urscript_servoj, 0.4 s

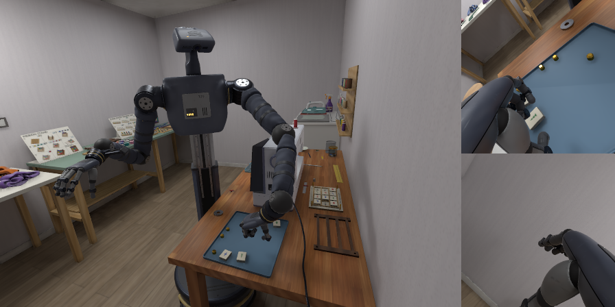R joints -20 17 28 132 23 -50 4, 449 -410 321, 52 -11 -85, 83 -17 53, 96, tips 15 -12 123, 21 106 124, 4 106 125, -13 107 122, -28 104 102. L joints 55 24 -85 47 -70 77 66, 491 174 81, -6 3 -100, 60 80 -2, 32, tips 16 -15 109, 16 -79 109, 6 -44 74, -10 -41 66, -21 -39 59. Torso joints 839. Base. Camera 1184 30 644, -95 10 -30, 13 99 -7
servoj([-0.3418, 0.3053, 0.4876, 2.3026, 0.4094, -0.8694, 0.0643]) # right
rq_move(0) # right
set_thumb([0.015, -0.012, 0.123]) # right
set_index([0.021, 0.106, 0.124]) # right
set_middle([0.004, 0.106, 0.125]) # right
set_ring([-0.013, 0.107, 0.122]) # right
set_little([-0.028, 0.104, 0.102]) # right
servoj([0.9686, 0.4213, -1.4881, 0.8121, -1.2239, 1.3494, 1.1533]) # left
rq_move(171) # left
set_thumb([0.016, -0.015, 0.109]) # left
set_index([0.016, -0.079, 0.109]) # left
set_middle([0.006, -0.044, 0.074]) # left
set_ring([-0.010, -0.041, 0.066]) # left
set_little([-0.021, -0.039, 0.059]) # left
set_torso([0.839])
set_base([0.000, 0.000, 0.0000])

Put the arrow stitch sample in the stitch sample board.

servoj([0.8695, 0.3343, -1.4430, 0.7499, -1.2190, 1.0675, 1.3076]) # left
set_ring([-0.010, -0.041, 0.065]) # left
set_base([0.000, 0.000, -0.0001])
